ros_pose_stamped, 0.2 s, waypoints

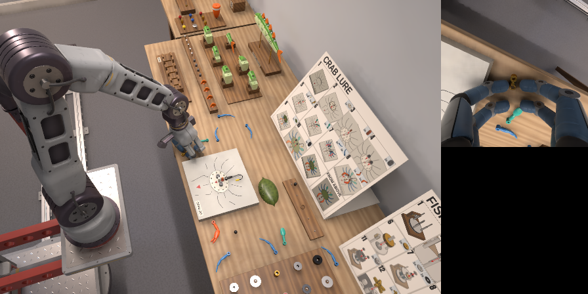R 675 127 2, 14 -1 -99, -46 89 -7, 15, tips 18 -15 130, 18 16 131, -18 16 131, -18 -16 131. Camera 577 -514 929, 18 55 -82, 95 -30 1
pose: {position: {x: 0.6755, y: 0.1267, z: 0.0018}, orientation: {x: -0.237, y: 0.969, z: -0.021, w: 0.066}}
gripper: {position: 0.0151}
thumb: {thumb_x: 0.0184, thumb_y: -0.0154, thumb_z: 0.1305}
index: {index_x: 0.0184, index_y: 0.0157, index_z: 0.1305}
middle: {middle_x: -0.0184, middle_y: 0.0159, middle_z: 0.1306}
ring: {ring_x: -0.0184, ring_y: -0.0159, ring_z: 0.1306}

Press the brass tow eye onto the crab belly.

pose: {position: {x: 0.6757, y: 0.1265, z: 0.0018}, orientation: {x: -0.237, y: 0.969, z: -0.020, w: 0.067}}
gripper: {position: 0.0171}
thumb: {thumb_x: 0.0184, thumb_y: -0.0171, thumb_z: 0.1311}
index: {index_x: 0.0184, index_y: 0.0155, index_z: 0.1299}
middle: {middle_x: -0.0184, middle_y: 0.0161, middle_z: 0.1307}
ring: {ring_x: -0.0184, ring_y: -0.0166, ring_z: 0.1302}
